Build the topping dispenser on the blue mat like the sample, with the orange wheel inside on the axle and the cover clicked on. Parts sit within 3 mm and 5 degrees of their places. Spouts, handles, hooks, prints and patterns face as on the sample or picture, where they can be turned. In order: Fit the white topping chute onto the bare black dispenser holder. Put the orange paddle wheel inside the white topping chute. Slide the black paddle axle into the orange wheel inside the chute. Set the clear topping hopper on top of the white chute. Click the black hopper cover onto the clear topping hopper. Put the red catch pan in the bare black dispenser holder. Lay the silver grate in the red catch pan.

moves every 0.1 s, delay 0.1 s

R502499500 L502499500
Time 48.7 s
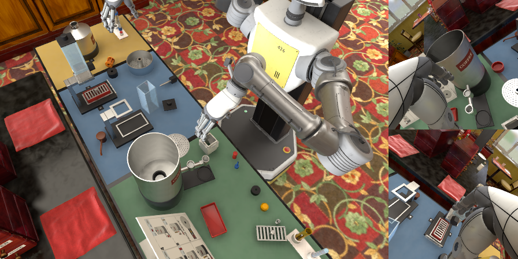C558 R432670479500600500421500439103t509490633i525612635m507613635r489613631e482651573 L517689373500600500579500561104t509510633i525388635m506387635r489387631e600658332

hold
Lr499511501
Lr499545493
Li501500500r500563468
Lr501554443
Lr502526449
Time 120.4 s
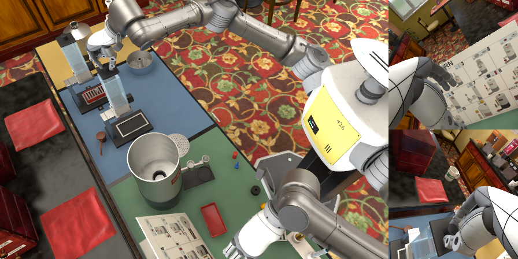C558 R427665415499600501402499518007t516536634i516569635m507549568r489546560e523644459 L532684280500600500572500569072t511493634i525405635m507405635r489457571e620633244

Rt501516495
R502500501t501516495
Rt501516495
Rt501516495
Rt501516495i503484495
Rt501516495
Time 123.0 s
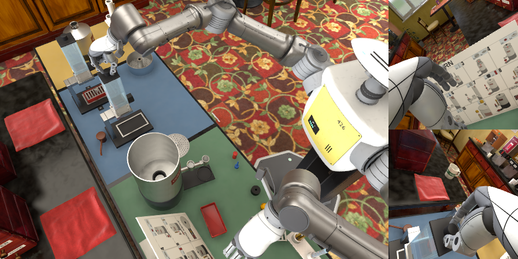C558 R426673416498600500402499519007t516536633i517570635m507549568r489546560e522649462 L532684280500600500572500569072t511493634i525405635m507405635r489457571e620633244

R501495500t501515495
R502493500t501515495
Rt501515495i502484495
Rt502515495
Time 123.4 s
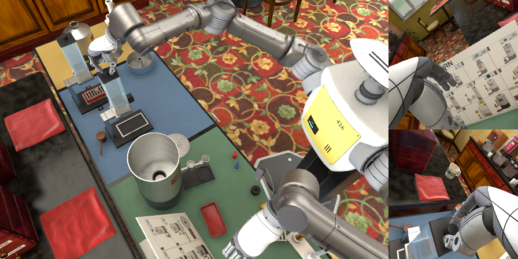C558 R425672416499600500402499519007t516536633i517570635m507549568r489546560e522648461 L532685280500600500572500569072t511493634i525405635m507405635r489457571e620633244

Rt502515495
Rt501515495
R501501500t501515495 L501498501
R501503500t501515495 L501495501
R501504500t501508498i501492498 L501493500
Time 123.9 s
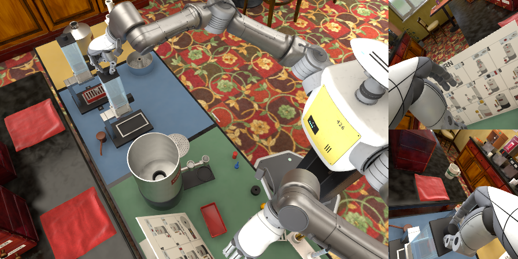C558 R426672416499600500402499519007t516536633i517570635m507549567r489546560e522648461 L532684280500600500572500569072t511493634i525405635m507405635r489457571e620633244

R502502501t500501500i500499500 L501492500
Rt500499500i500501500 L502492500
L501492501
R501500500t500499500i500501500 L501492500
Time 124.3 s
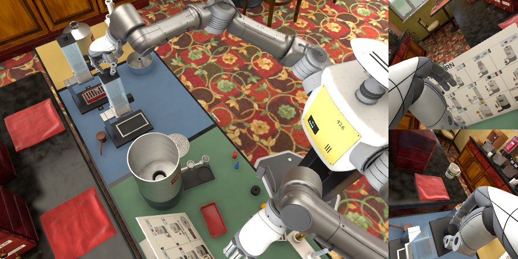C558 R426673416499600500402499519009t516534634i516571635m507549568r489546560e522648462 L532681280500600500572500569072t511493634i525405635m507405635r489457571e621632244

Ri500501500 L501493500
R501492500t499495500i500505500m500500501r500500501 L501494500
R501478500t498491500i500507500m500499506r500498505 L501494501
R502466500i500505500r500499506e501484481 L501494501
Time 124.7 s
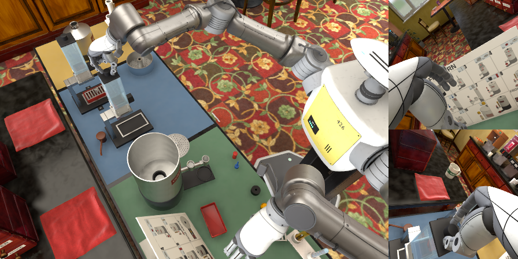C558 R426672416499600500402500519012t516533634i516573635m507549568r489546560e522648461 L532679280500600500572500569072t511493634i525405635m507405635r489457571e621632245

R503460500t499496500i500501500m500500506r500499506e502481477 L502494500
R502462501i500498500m500500506r500499506e502484475 L502494500
R502470500m500499506r500499505 L501494501
R501482501m500500502 L500496501
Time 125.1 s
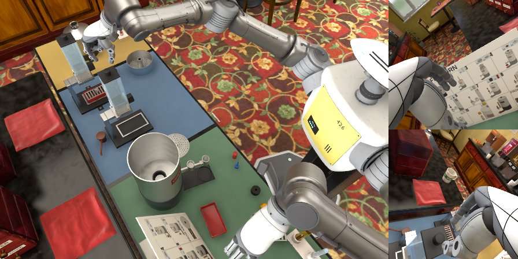C558 R426657416500600500402500519021t514525634i517577635m507548575r489544568e523641454 L532676280500600500572500569072t511493634i525405635m507405635r489457571e621631245

R501492501m500500502
hold
hold
Rm500500501
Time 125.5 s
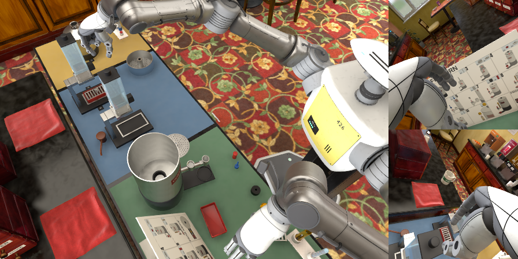C558 R426652416500600500402500519020t514525634i517576635m507547579r489544571e523639450 L532676280500600500572500569072t511493634i525405635m507405635r489457571e621631245

hold
hold
L501499501
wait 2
B503498496
L501499501 B511494484
B522488467
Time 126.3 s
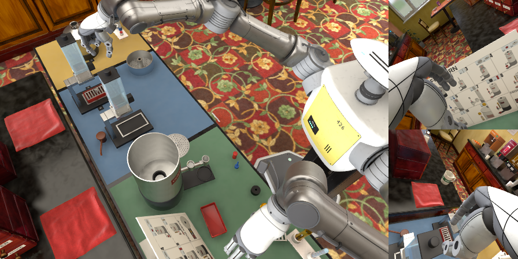C558 R426652417499600500402499519020t514525634i517576635m507547580r489544571e523639451 L532675280500600500573500569072t511493634i525405635m507405635r489457571e620631245

B532482452
B540477441
B543475436
B543475436
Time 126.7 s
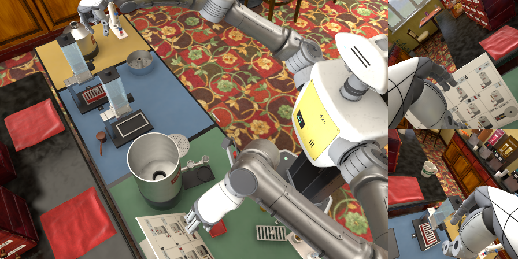C558 R417653449499600500405499532020t514525634i517576635m507547580r489544571e519639469 L504676300500600500581500559072t511493634i525405635m507405635r489457571e587631254

B540477440
B533482451
B523487464
B511493481
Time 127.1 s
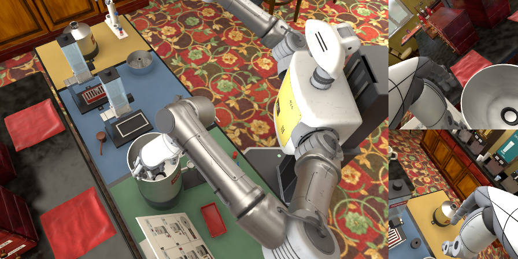C558 R412653493499600500412500547020t514525634i517576635m507547580r489544571e517639496 L473676332500600499590500544072t511493634i525405635m507405635r489457571e547631271

hold
hold
hold
hold
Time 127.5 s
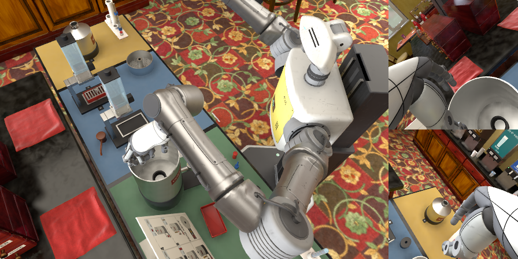C558 R414652501499600500414499550020t514525634i517576635m507547580r489544571e518638501 L469675337500600500591500541072t511493634i525405635m507405635r489457571e541631275

hold
hold
hold
hold
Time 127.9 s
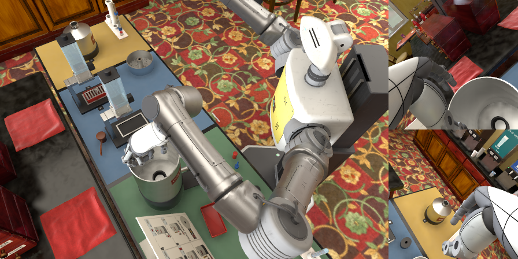C558 R413653501500600500414500550020t514525634i517576635m507547580r489544571e517639501 L468676338500600500591500541072t511493634i525405635m507405635r489457571e540631275

hold
hold
R503501484500498500500t500498500i500502500 L516500504496505498500t500502500i500497500m500498500
R506502466500496500500 L531499508491510497500t499505500i500494500m500495500
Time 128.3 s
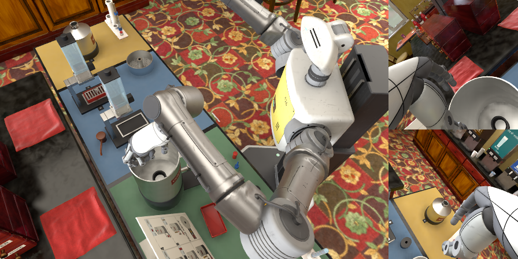C558 R413652501499600500414499550020t514525634i517576635m507547580r489544571e517639501 L468675337500600500591500541072t511493634i525405635m507405635r489457571e540631275

R509501454500495500500 L540499512488513497500m500495500
R509501451500494500500 L539499518488513497500
R508503448500494500500e495498489 L530501527488513496500t500502500
R507504448500494500500e494497486 L520503535487513496500e479482530
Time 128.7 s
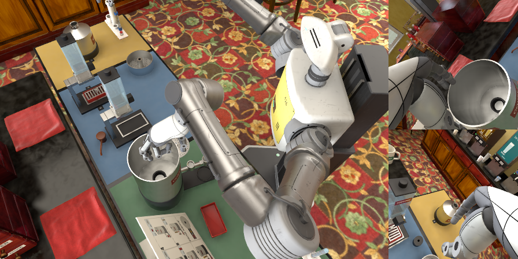C558 R416653484499600500410499544022t514524634i517578635m507547580r489544571e517639501 L483676342502599485597502525082t511498634i525399635m507400635r489457571e542628276

R506503448500494499500e493497484 L511503542487513498500e474480540
R507503449499494499500e492498482 L505503544488513499500e473482545
R508502448499494500500 L502503544488513499500
R509502448500494500500 L499503543488514500500
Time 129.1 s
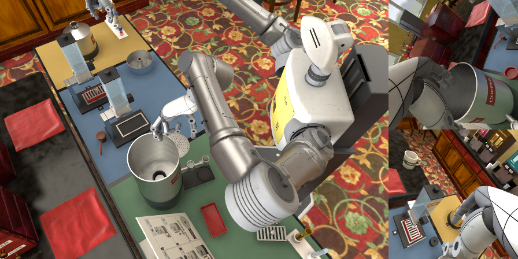C558 R419655461500600501407499536023t514524634i517578635m507547580r489544571e515637495 L488677357501594466600501506083t510499634i525399635m507400635r489457571e532620292

R509502448500494500500 L497503543488514501500
R508502448500494500500 L496504542488513502500
R507502448500494500500e492498472 L494504542488513502500
R508503448500494500500e492497471 L493504542488514503500
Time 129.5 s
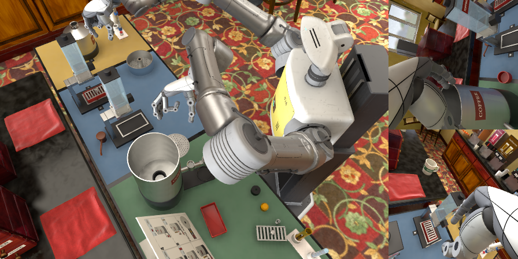C558 R422656439499600501404499528023t514524634i517578635m507547580r489544571e512637486 L486678375492586450599501486083t510499634i525399635m507399635r489457571e522615312

R508506452500494500500e492501474 L492504540489514504500
R507509459499495500500e492505478 L492503540489513504500
R504514474499497500500e494508488 L490503540489513505500
R502517489 L488503540489514506500
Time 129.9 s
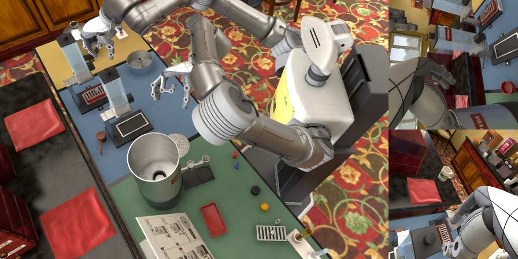C558 R424659419499600501402499520023t514524634i517578635m507547580r489544571e509636476 L481680392478575438594500467083t510499634i525399635m507399635r489457571e517614333

R501511499500499500500 L486503538489514506500
L484503537490514506500
R502499500 L482503534490514507500
L480502532490514508500
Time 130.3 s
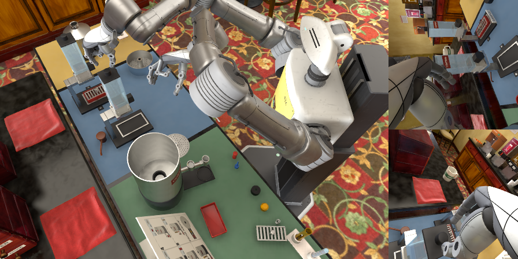C558 R425664417500600501402499518023t514524634i517578635m507547580r489544571e508638476 L474681408460562432586500449083t510499634i525399635m507399635r489457571e516615350

L476501529491514508500
L473501527492514509500
L471502525492514509500
L470503523492514510500
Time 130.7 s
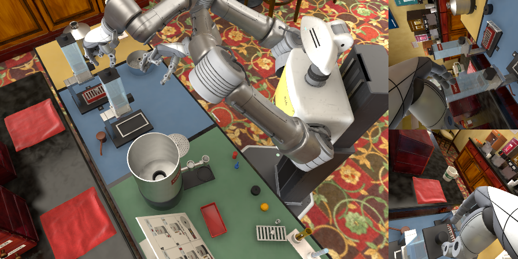C558 R425664416500600501402499518023t514524634i517578635m507547580r489544571e508638476 L463681422441546434575500433083t510499634i525399635m507399635r489457571e516618361

L471507521492514510500
L472512518493514510500
L473519504496510507500
L475521489499506504500
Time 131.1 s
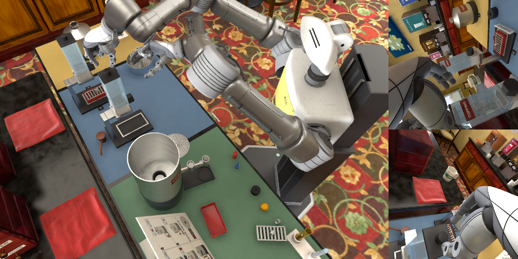C558 R425664417500600501402499518023t514524634i517578635m507547580r489544571e508638476 L450684432424529442560500420083t510499634i525399635m507399635r489457571e514623368

L478517483
L483509485
L491502491500500500500
L498499496
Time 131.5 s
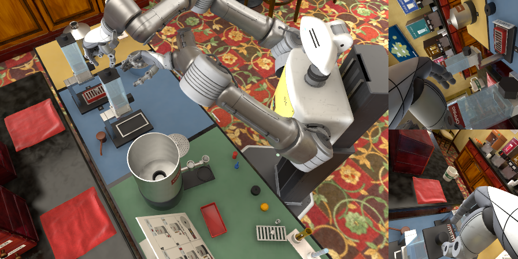C558 R425664416500600501402499518023t514524634i517578635m507547580r489544571e508638476 L440691428420526446556501417083t510499634i525399635m507399635r489457571e509627364

L501499499
hold
hold
hold
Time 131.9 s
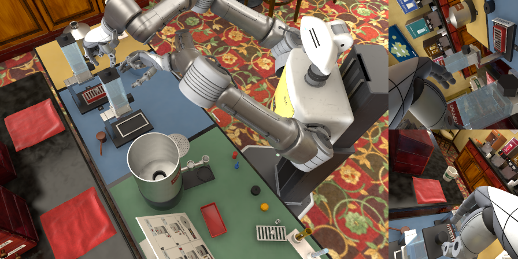C558 R425664417500600501402499518023t514524634i517578635m507547580r489544571e508638476 L439691427420526446556501417083t510499634i525399635m507399635r489457571e509627363

hold
R501499498 L501498499
hold
hold
hold
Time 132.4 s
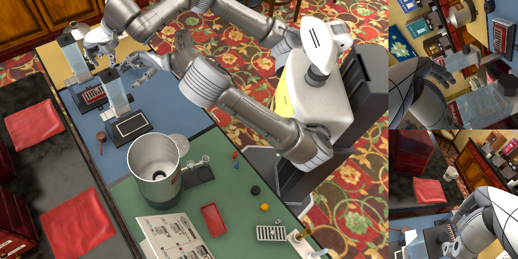C558 R425664416500600501402499518023t514524634i517578635m507547580r489544571e508638476 L439691427420526446556501417083t510499634i525399635m507399635r489457571e509627363

R502503500 L495502495t500497500i500504500m500504500
R502507500 L489504491i500502500m500502500
R501510499 L487505488t500487501i500507501m500506500r500499498
R501510499499500500500 L487504488t500499500i500502500m500501500r500500501
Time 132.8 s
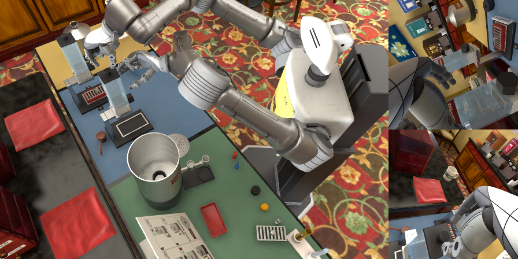C558 R425665416499600501402499518023t514524634i517578635m507547580r489544571e508639477 L437692425420526446556501417079t511497634i525402635m507402635r489457571e508628362

R502509500 L487503489t500496500i500503500m500503500r500500501
R502508500 L487503490t499504499i500499499m500499500
R502509499 L487504489499500500500i500499500
R502509499 L488504489
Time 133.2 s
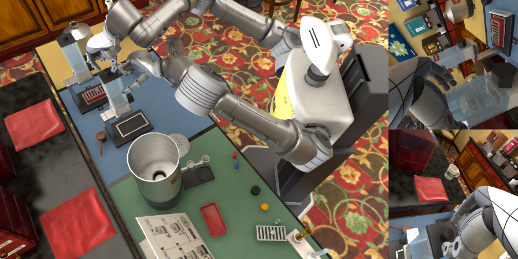C558 R425670416500600500402500518023t514524634i517578635m507547580r489544571e507641479 L431694421420526446556501417072t512492634i525405635m507404635r489457571e506630359

L493502493
L498500497
R501499500
Rt500502500i499499500 Lt500498500i500501500m500502500
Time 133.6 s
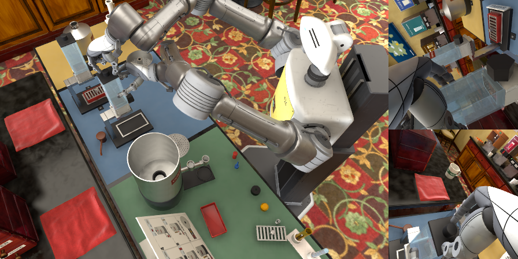C558 R425672416500600500402500518023t514524634i517578635m507547580r489544571e507643479 L427696418420525446556500417075t511495634i525404635m507403635r489457571e505631357

Rt501505500i500496500 Lt501495500i500505500m500505500
Ri500496500 Lt501495500
R502499499t500501500i500498500 Lt501495500i500505500m500505500
Rt500506499i500494499m500500499 Lt500496500i500501500m500502500
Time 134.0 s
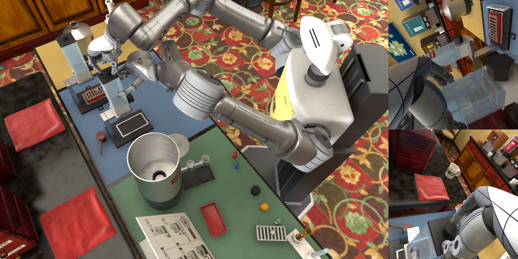C558 R425672416500600500402500518018t515527634i516575635m507547580r489544571e507643479 L427696418420525446556500417068t512491634i525408635m507407635r489457571e505631357

Rt501513497i502487497m500500496r500500497 Lt501489500i500505500m500505500r500500498
Rt502519495i503481495 Lt501483499i500508500m500508499r500500497
Rt501513496i502486496m500500497r500500497 Lt500501500i500501500m501500500r501500500
Rt499498501i499500500m499500503r500499503 Lt499500500i501500500m501500500r500500501
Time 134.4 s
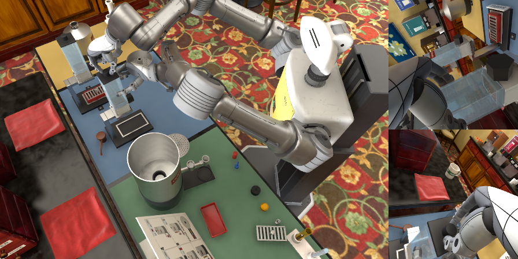C558 R425672416500600500402500518007t516534633i517569634m507547577r489544569e507643479 L427696418420525446556500417057t513486634i525412636m507412635r489456570e505631357

Rt500509498i501490497m500500502r500500501 L502500500t501489499i500505500m500505500r500500501
Rt502520493i503479493m500500498r500501498 L503500501t502476497i499512499m499511498r500500497
Rt502525490i504475490r500500497 Lt502469494i499515498m499515497
Rt502526490i504475490r500500497 Lt502472495i499513498m500513497r500500497
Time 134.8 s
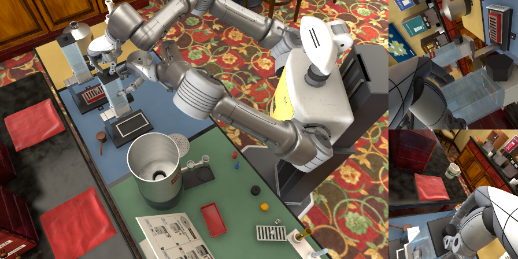C558 R425672416500600500402500518007t516534633i517568634m507547576r489544568e507643479 L427696418420525445556500417056t513485634i525413636m507414635r489456569e505631357

Rt502526490m500500497r500500497 Lt502473495i499513498r500500497
Rt502525490m500500497 Lt501476496i499511499m500510498r500500497
Rt502525490m500500497r500501497 Lt501478496i499510499r500500497
Rt502525490m500500497r500501497 Lt501477496r500499497
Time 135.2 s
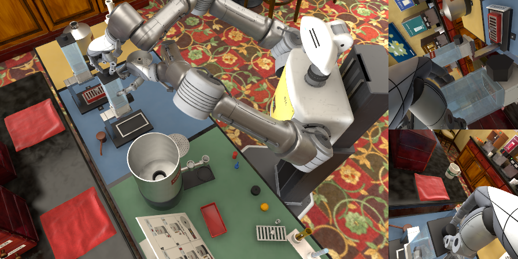C558 R425672416500600500402500518006t516535633i517567634m507547572r489544564e507643480 L427696418420525446556500417055t513485634i525414636m507414635r489456565e505631357

Rt502525490m500500497 Lt501476496i499511499r500499497
Rt502525490m500500497r500501498 Lt501476496
Rt502525490m500501498r500501498 Lt501476496r500499498
Rt502525490 Lt501476496
Rt502525490r500501499 Lt501476496r500499499
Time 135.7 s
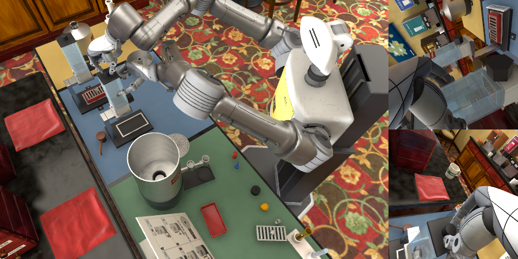C558 R425672416500600500402500518006t516535633i517567634m507548568r489546561e507643480 L427696418420525446556500417055t513485634i525414636m507414635r489455561e505631357

R501499499t502525490 Lt501476496r500498499
R501498499t502525490 L503501501t501476496
R501496499t502525490 L503503501t501476496
Rt502525490 L503503501t501476496
Rt502526490 Lt501476496
Rt502526490 Lt501476496
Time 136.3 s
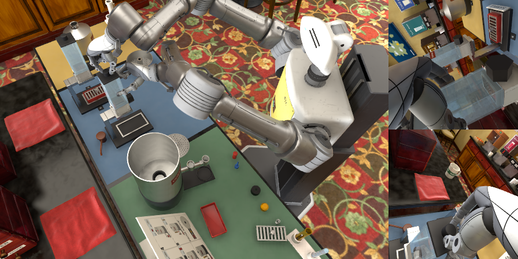C558 R425672417500600500402500518007t516535633i517567634m507548568r489547560e507643479 L427696418420525445556500417055t513485634i525414636m507414635r489453560e505631357

Rt501526490 Lt500476496
Rt501526490 Lt500476496
R501496499t501526490 L503503501t500476496
R501495499t501526490 L503504501t500476496
Rt501526490 Lt500476496
Rt501526490 Lt500476496
Rt501526490 Lt500476496
Rt501526490 Lt500476496
Rt501526490 Lt500476496
R501494498t501526490 Lt499476496
R501493498t501526490 L503505501t499476496
Rt501526490 Lt499476496
R501493499t501526490 Lt499476496
Rt501526490 Lt499476496i500510499
Rt501527490 Lt499476496
Rt501527490 Lt499477496
R501492499t501527490 L503505500t499476496
Rt501526489 L503506500t498476496
Rt501526489 Lt498476496
Rt501526489 Lt498476496
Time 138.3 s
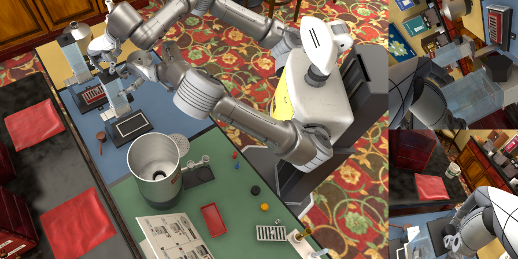C558 R425672417500600500402500518007t516535633i517567634m507548568r489547560e507642479 L427696418420525445556500417055t513486634i525414636m506414635r489453560e505631358

Rt501526489 Lt498476496
Rt501526489 Lt498476496
R500491498t501526489 Lt498476496
Rt501526489 Lt498476496
R501490499t501526489 L503507500t502476496
Rt501526489 Lt502476496
R501490499t501526489 Lt502476496
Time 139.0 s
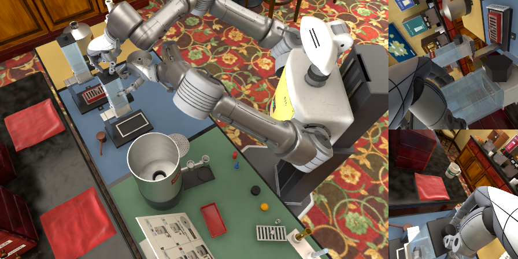C558 R425671417500600500402500518006t516535633i517567634m507548568r489547560e507642479 L427696418420525446556500417055t513485634i525414636m506414635r489453560e505631358

Rt500522492i504478492m500500499 Lt502477496i500511498
Rt498514496i502486496 Lt502477496
Rt498509497i501491497 Lt502477496
Rt498510497i501490497 Lt502477496
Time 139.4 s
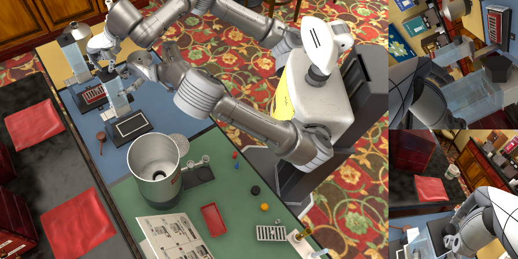C558 R425670416500600500402500518007t516535633i517568635m507548567r489547560e507642478 L427696418420525446556500417055t513485634i525414635m507414635r489453560e505632358

R501499500t498510497 Lt502476496
Rt498510497 Lt502476496
Rt498512497 Lt502476496
Rt498512497 Lt502476496
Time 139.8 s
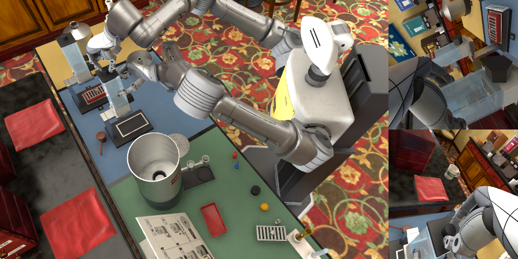C558 R425670416500600500402500518007t516534633i517568635m507548567r489547560e507642479 L428696418420525445556500417055t513485634i525414635m507414635r489453560e505632358

Rt498512497 Lt502476496
Rt498511496i501489497 Lt502476496
R500497500t498511496 L501505499t502476496
R501494500t498511496i502489497 L499504498t502476496
